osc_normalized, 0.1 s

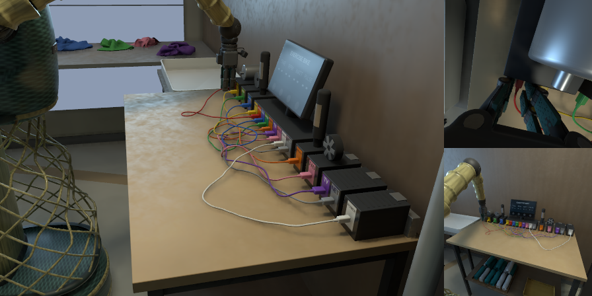R 813 177 49, -1 0 -100, 9 -100 0, 21. Base. Camera 564 -1401 523, 13 89 -43, 99 -13 2

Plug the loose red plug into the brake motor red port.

[-0.005, -0.001, 0.011, 0.000, 0.000, 0.000, 0.52, 0.000, 0.000, 0.000]
